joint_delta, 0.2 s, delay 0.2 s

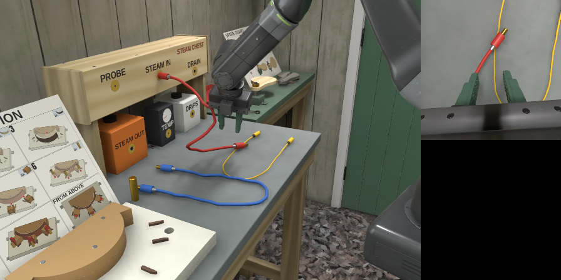R joints -13 46 88 -27 37 97, 637 5 107, 25 -23 -94, -88 -46 -12, 38. Torso joints 519. Base. Camera -48 718 497, 67 -62 -40, -69 -72 -3

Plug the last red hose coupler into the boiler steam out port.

R502567397525611685500 B500500500
